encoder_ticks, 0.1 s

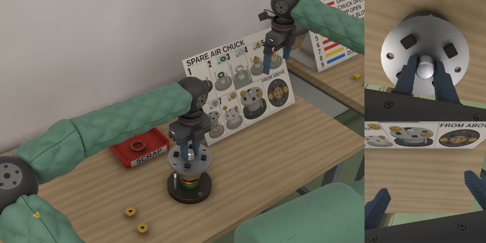R joints 18 110 1 103 113 -104 13, 532 -681 245, 0 0 -100, 0 -100 0, 110. L joints 120 5 -94 104 118 -82 82, 534 -253 142, 0 0 -100, -24 -97 0, 25. Torso joints 448. Camera -40 418 986, 52 -57 -64, -75 -67 -1
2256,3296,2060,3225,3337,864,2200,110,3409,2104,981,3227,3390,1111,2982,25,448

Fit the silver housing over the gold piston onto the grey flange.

2257,3296,2060,3225,3337,864,2200,110,3406,2104,979,3228,3387,1113,2984,15,448
